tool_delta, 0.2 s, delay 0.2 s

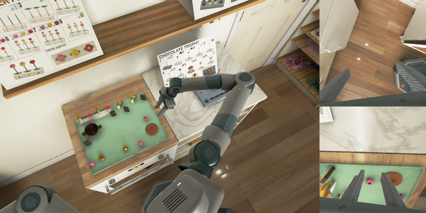R -26 1121 542, -39 91 -14, 33 0 -95, 46. L -661 992 -234, 0 100 0, 52 0 85, 128. Base. Camera 2063, -1 89 46, 100 2 0

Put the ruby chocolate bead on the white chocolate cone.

R424497545499500497500 L500500500500500500500 B500500500
